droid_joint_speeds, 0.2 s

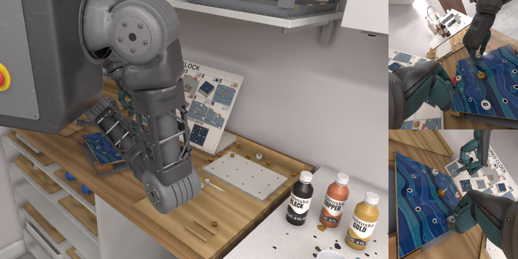R joints 1 13 -48 110 -31 -86 48, 409 -69 949, 6 -25 -97, 99 -7 8, 8, tips 15 32 124, 16 63 125, 7 45 63, -10 43 55. L joints 68 12 -87 51 112 -65 -82, 567 -10 1002, 1 -1 -100, 33 94 -1, 0, tips 21 -44 80, 18 -45 124, 7 -44 74, -10 -40 66. Torso joints 622. Base. Camera -503 -438 1522, 88 15 -45, 20 -98 6

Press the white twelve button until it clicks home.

[0.00, 0.00, 0.00, -0.03, 0.00, 0.03, 0.02, 1.00, 0.000, 0.000, 0.000, 0.000, 0.000, 0.000, 0.000, 0.000, 0.000, 0.000, 0.000, 0.000, 0.00, 0.00, 0.00, 0.00, 0.00, 0.00, 0.00, 1.00, 0.000, 0.000, 0.000, 0.000, 0.000, 0.000, 0.000, 0.000, 0.000, 0.000, 0.000, 0.000, 0.000, 0.000, 0.000, 0.00]
